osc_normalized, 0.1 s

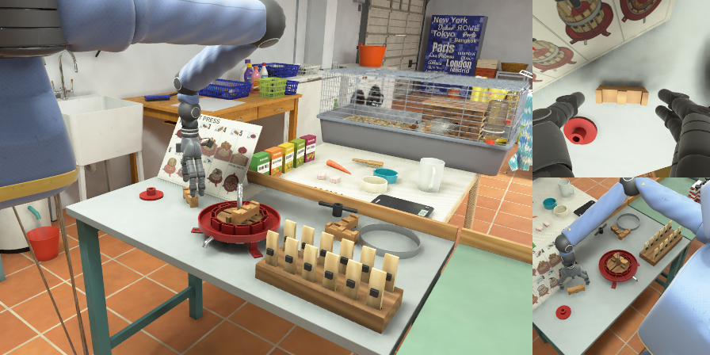R 680 191 872, 0 0 -100, -34 -94 0, 122, tips 0 -73 176, 15 71 178, -15 72 178. Base. Camera -134 -973 1415, 67 65 -34, 71 -71 4

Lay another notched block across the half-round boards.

[-0.005, 0.004, -0.019, 0.001, 0.002, 0.015, -0.61, 0.000, 0.000, 0.000, 0.000, 0.000, 0.000, 0.000, 0.000, 0.000, 0.000, 0.000, 0.000]
